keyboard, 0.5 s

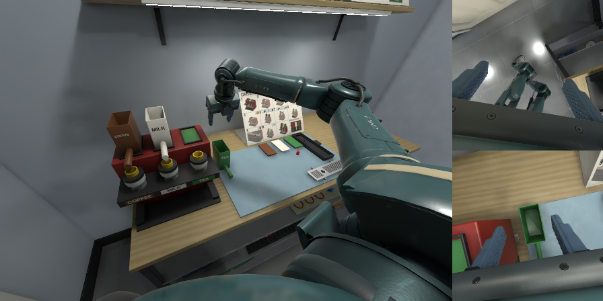R -26 288 568, -15 91 39, 92 -2 39, 67. L -505 179 -52, 1 100 1, 27 -1 96, 110. Base. Head -34 38. Camera 529, 0 62 79, 100 0 0

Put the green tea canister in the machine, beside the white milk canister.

R> f59
